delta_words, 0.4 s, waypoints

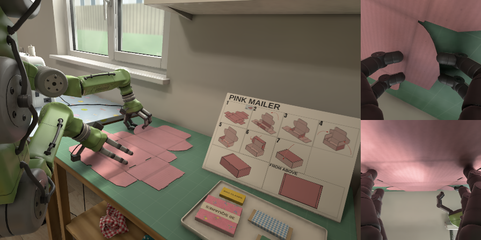R -212 389 702, 46 66 60, -79 0 61, 126, tips 18 -75 146, 18 74 147, -18 74 147, -18 -74 147. L -160 401 964, 37 93 2, -87 33 36, 44, tips 18 28 130, 18 -32 131, -18 -32 131, -18 36 131. Base. Camera 417, 3 33 94, 100 -9 0

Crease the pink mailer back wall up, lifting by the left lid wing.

R down 14 near 3 tipnear 1 ccw 1 close 8t504510503i500503499m500500500r500500500 L right 3 up 2 away 1 tipaway 11 ccw 1 tipright 3 open 1t500501501i500500500m500500500r500493499 B500500500
